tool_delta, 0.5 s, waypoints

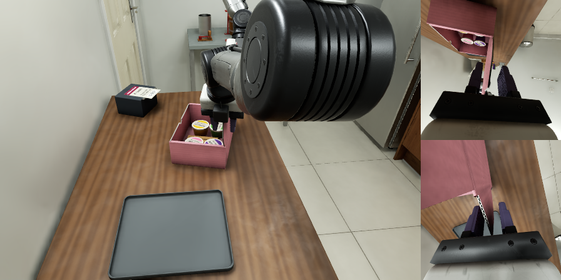R 29 371 597, 5 94 32, 98 1 -18, 32. L 88 368 917, -13 68 -72, 98 0 -18, 32. Base. Camera 1401, -1 58 82, 100 1 0

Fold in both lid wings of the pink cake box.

R499500500500500500469 L500500500500500500468 B500500500
